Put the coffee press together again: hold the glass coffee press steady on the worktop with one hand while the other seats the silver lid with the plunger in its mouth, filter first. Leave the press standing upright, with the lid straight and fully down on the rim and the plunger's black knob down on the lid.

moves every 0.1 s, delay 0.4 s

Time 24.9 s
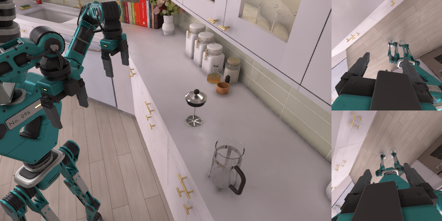C539 R433602380500600500456500410094e378564334 L453607455500600500456500410094e420573516

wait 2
L500500499498498501500
L500500498496496501500
L500500498493494502500e496504506
L499499496490491504500
L499498494487489505500e495508510
L501497493484486506500e494510512
L501494492481484508500e494513514
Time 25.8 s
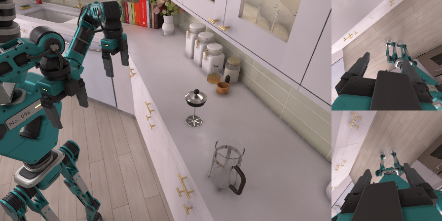C539 R433603380500600500456500410094e378564334 L453607454499600496460496409094e420574517

L502491490479482511500e494516515
L504487489476481513500e495518515
L506483489474479516500e495520516
L508479490472478519500e496523516
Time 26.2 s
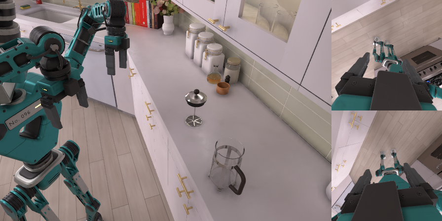C539 R433602380500600500456500410094e378564334 L453606451494596473479473406094e417577521

L511474491471479522500e498526515
L516469493469479527500e501528514
L521466497468480531500e502529513
L525464501467482534500e504531511
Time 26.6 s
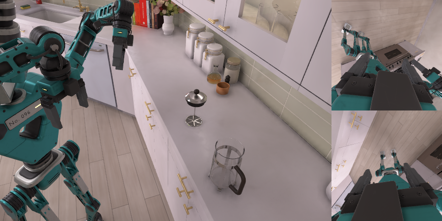C539 R433602380500600500456500410094e378564334 L455599447488577437516439422094e415585528

L529463506467485538500e507532508
L535465510467488542500e511532505
L541469512467491545500e514531502
L546474513467495547500e517530499
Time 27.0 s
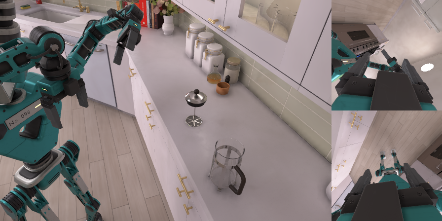C539 R433602380500600500456500410094e378564334 L463585445490533406564430469094e415597534

L551482512468499549500e520527496
L554491508469503550500e522522493
L556500502471507551500
L557509494473509552500e526518486
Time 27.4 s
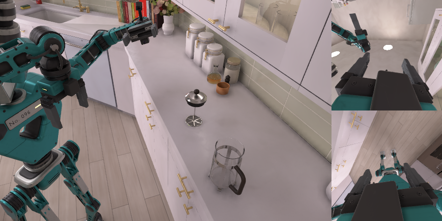C539 R433602380500600500456500410094e378565334 L480570449503479402598481507094e419611537

Re500499499 L555517485476511552500e526512484
Re500501499 L550524475479513552500e526506482
L545528466480513552500e527502481
Re500500500 L538534459484512550500e524497480
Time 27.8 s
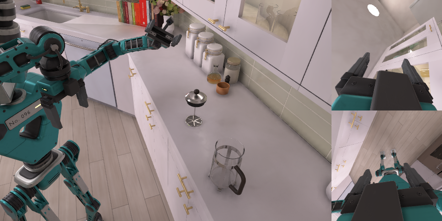C539 R433602380500600500456500410094e378565334 L504568452527448419582556492094e429622534

Re500501500 L530538456487512548500e523493479
L521539455490510545500
L514541455493508543500
L507540457496506541500
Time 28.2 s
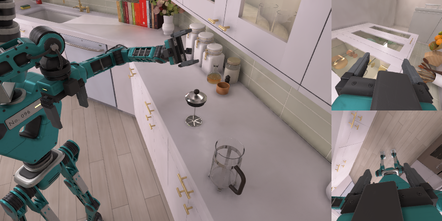C539 R433602380500600500456500410094e378564334 L525579440552455428516589457094e441625526

L502539462498503539500e513482481
L497537468500501536500e510480483
L494534474502499533500e508478483
L493532480503497530500e507479483
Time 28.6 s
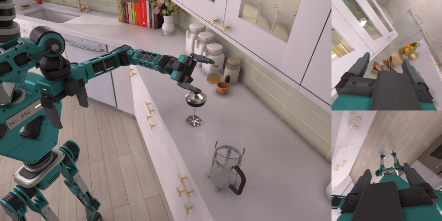C539 R433602380500600500456500410094e378565334 L533594422562480424459574447094e450621516

L492529486503496526500e504482487
L492525491504495523500e502482489
L492521495504494520500e501482489
L493517498504494517500e500484491
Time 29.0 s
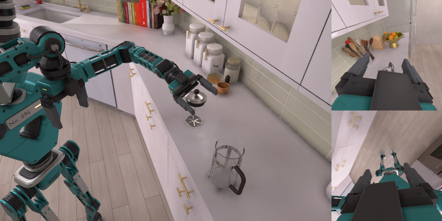C539 R433603380500600500456500410094e378565334 L532613406561519423423535447094e455612508

L494514500504494514500e500487492
L495511501503495511500e499488494
L496508502502496509500e499491495
L497505502502497506500e499494497
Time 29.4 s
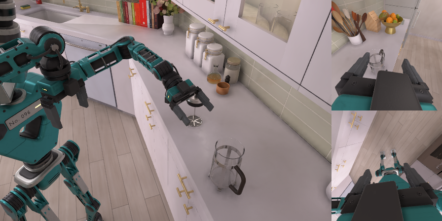C539 R433603380500600500456500410094e378565334 L529623403557542430420511441094e456604503

L499503501502498503500e500496497
hold
L500500500
hold
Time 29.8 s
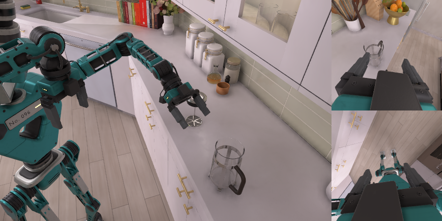C539 R433603380500600500456500410094e378565334 L527627403554554436423501436094e456599500

hold
L505504495501497502460
L510510490502494503460
L517516483504491505460
L522520480506488506500
L523523478505488505500e511496454
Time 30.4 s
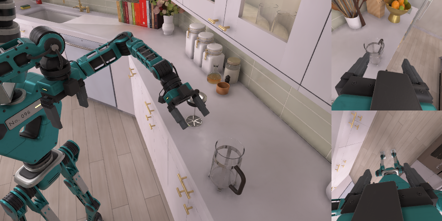C539 R433602380500600500456500410094e378565334 L527628403554556437424500435094e456598499

L522523480504490503500e509501457
L518518486502494501460e507506469
L513513491501498500461
L507507496
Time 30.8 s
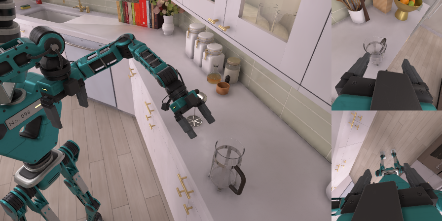C539 R433602380500600500456500410094e378565334 L534634397557563448433499425094e461596486

L502502498500500500500
hold
hold
L505505497
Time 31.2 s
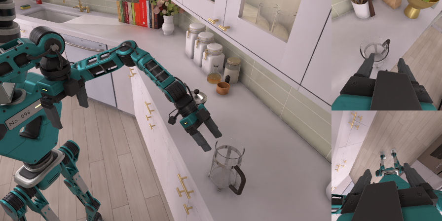C539 R433603380500600500456500410094e378565334 L542642390560567456441500419064e464598472

L510511493
L513516488
L515517487
L514515489
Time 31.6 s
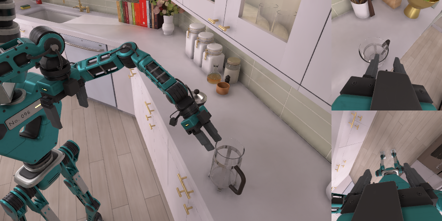C539 R433602380500600500456500410094e378565334 L542643390560567456441500419043e464599471

L512512492
L509510493
L507509495
L504505497
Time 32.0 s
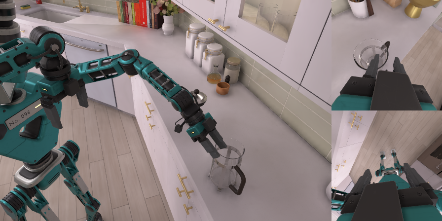C539 R433602380500600500456500410094e378565334 L548649385560567456441500419043e466605464

hold
hold
L500499500500500500460
L500500500500500500460
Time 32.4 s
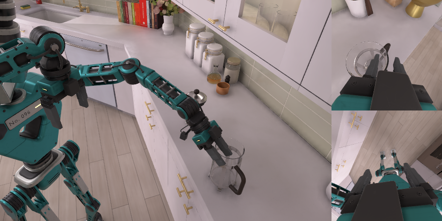C539 R433602380500600500456500410094e378565334 L552654382560567456441500420043e467610458

L500500499500500500460
L500500500500500500466
hold
hold
hold
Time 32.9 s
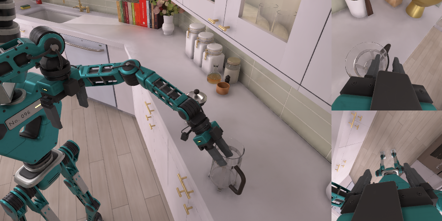C539 R433602380500600500456500410094e378565334 L552654382560567456441500419034e467611457

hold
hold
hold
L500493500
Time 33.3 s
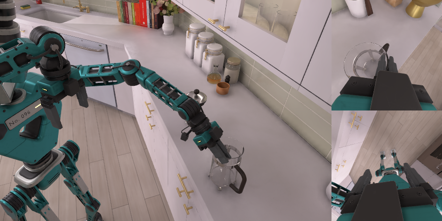C539 R433602380500600500456500410094e378565334 L552654382560567456441500419010e467611457

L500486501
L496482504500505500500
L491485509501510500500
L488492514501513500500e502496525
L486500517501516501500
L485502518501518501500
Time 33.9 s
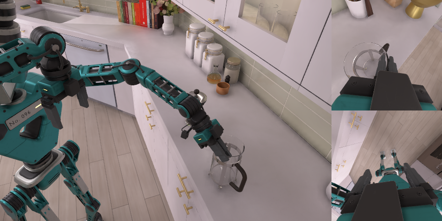C539 R433603380500600500456500410094e378565334 L552651382559568455440500420010e467610457

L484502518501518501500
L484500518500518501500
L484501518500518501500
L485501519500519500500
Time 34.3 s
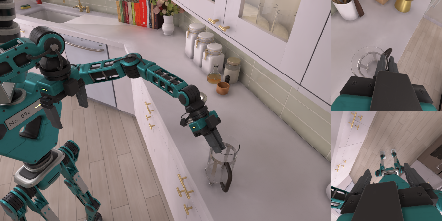C539 R433602380500600500456500410094e378565334 L546648388548569445424500435012e467609468

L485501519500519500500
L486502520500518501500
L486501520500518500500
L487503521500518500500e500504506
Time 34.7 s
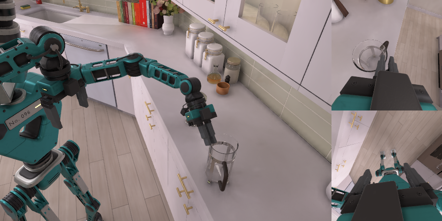C539 R433602380500600500456500410094e378565334 L539648396531569434409500458013e467613479

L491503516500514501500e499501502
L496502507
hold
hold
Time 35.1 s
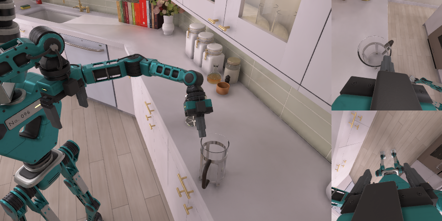C539 R432602380500600500456500410094e378565334 L534647404514568428402500481000e466618485

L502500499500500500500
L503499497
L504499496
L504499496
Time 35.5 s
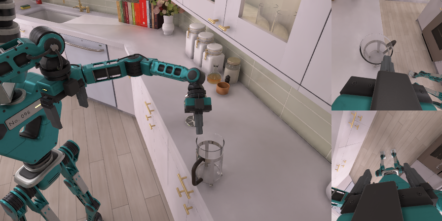C539 R433602380500600500456500410094e378565334 L531648408505568427400500493000e466618486

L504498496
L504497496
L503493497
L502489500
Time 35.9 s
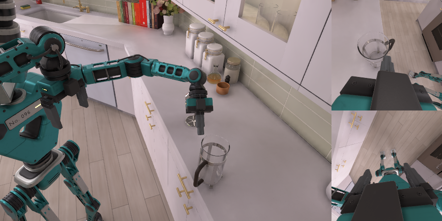C539 R433602380500600500456500410094e378565334 L532647407504568427400500494000e466618484

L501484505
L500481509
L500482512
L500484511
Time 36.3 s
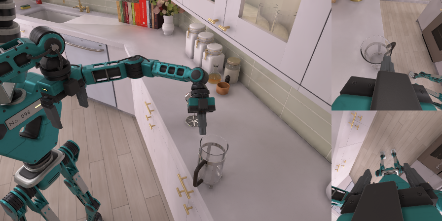C539 R433602380500600500456500410094e378565334 L534645405504568427400500494000e467617480

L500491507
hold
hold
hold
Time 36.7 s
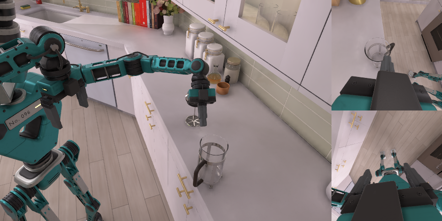C539 R433602380500600500456500410094e378565334 L534638409505568427400500494000e466614481

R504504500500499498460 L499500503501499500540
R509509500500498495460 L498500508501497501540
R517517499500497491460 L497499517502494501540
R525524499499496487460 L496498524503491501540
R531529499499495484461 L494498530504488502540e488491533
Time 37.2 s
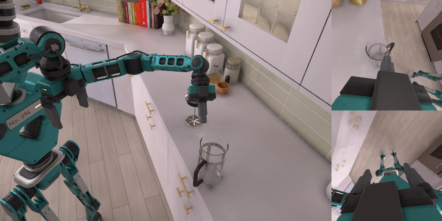C539 R433602380500600500456500410094e378565334 L534636410505568427400500493000e466613482

R533531499499494482500 L493498535505487502535e485492535
R533532499499494481500 L493497537504486502500e484496534
R533531499498494481500 L494497537504486502500
R534531499497494482500e506506497 L494498537504486501500
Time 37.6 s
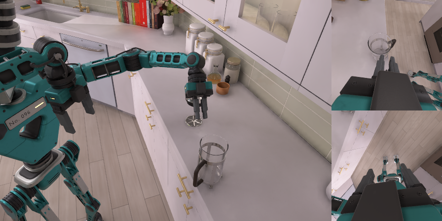C539 R440610380513599500460505408073e379567331 L533636417510571430401499485021e464613490

R534530499497495482500e507505500 L493497537503485501500
R533530499497495481500e509506502 L493497537502485500500
R533530499497495481500 L494497537502486500500
R533530499496496482500 L494498536501486500500
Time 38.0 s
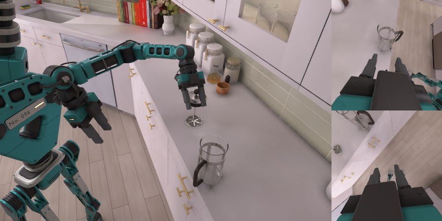C539 R454624380539592500471512405043e381571327 L530635433522575438407498464056e457610505

R533530498496496482500 L494497537501485499500
R532530499496496481500 L493496537500485499500
R531529499495496481500 L493497537500485499500
R532529499495496481500 L494497537499485498500
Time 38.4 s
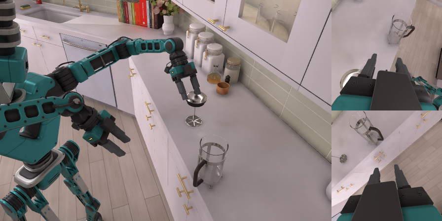C539 R469637379563578500483514403043e386574328 L526633449535577447417499444056e448612517

R533528498495497481500 L494497537499486498500
R534529499495498481500 L495498536499486498500
R536529499495498482500e524552506 L497500534498486497500
R539527499495498484500e521549512 L503506530497487497500
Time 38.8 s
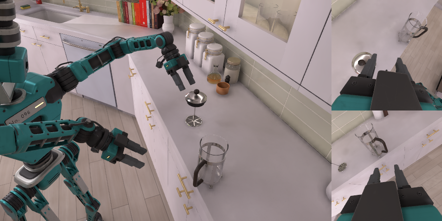C539 R483650379581558500493511401043e396583330 L523632466548577457433501426056e439616526

R539523499495499486500e517545515 L508511524498489497500
R533517499497500491500e512531516 L510513513499493498500
R523508498499500496500 L509511502499497499500
R512502498 L505506499
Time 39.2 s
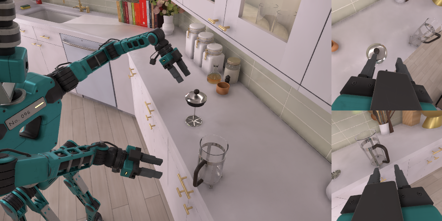C539 R498663379594534501499504400043e407605330 L521631482559573467451501413056e430622533

hold
hold
hold
hold
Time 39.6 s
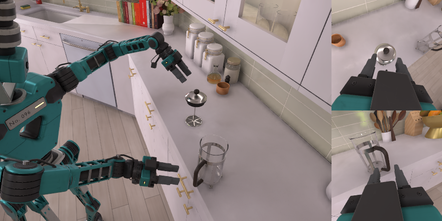C539 R512670379598521501501500400043e413619336 L525636488565571472461500408056e428624534

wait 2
R501500499
hold
R500500500
hold
R501500500 L501501499
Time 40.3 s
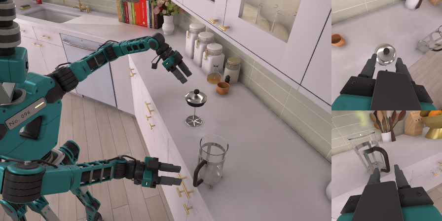C539 R513670379598521501501500400043e413619337 L525636488565571472461500408056e428624534

R508502500e500509500 L505507497
R517504500e503517505 L510515495
R525506499 L516521493
R528507499 L519524493
R525506500 L518521493
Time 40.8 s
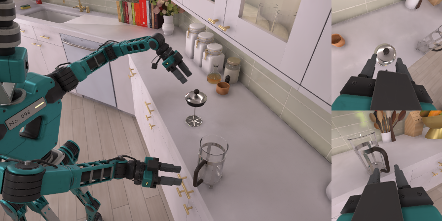C539 R513670378598521500500500400043e413619337 L525636488565571472461500408056e428624534

R520504500 L514517494
R516503500 L511513495
R513503500e502515512 L509510496
R508502500500501500500 L506506498
